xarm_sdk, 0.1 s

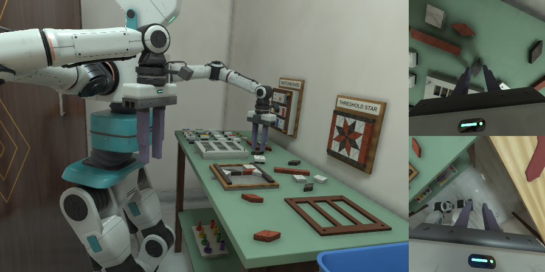R 300 -330 181, 0 0 -100, -25 -97 0, 33. L 484 386 34, 0 0 -100, 86 -51 0, 37. Base. Camera 594 -890 392, -27 93 -25, 95 30 6
right.set_servo_cartesian([300.2, -330.3, 180.5, 179.7, 0.0, -14.4])
right.set_gripper_position(220)
left.set_servo_cartesian([483.8, 385.5, 33.7, 180.0, -0.2, 59.5])
left.set_gripper_position(248)
base.move(0.0, 0.0, 0.0)

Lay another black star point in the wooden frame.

right.set_servo_cartesian([300.4, -330.2, 180.5, 179.7, 0.0, -14.4])
left.set_servo_cartesian([483.8, 385.5, 25.7, 179.9, -0.2, 59.6])
left.set_gripper_position(3)
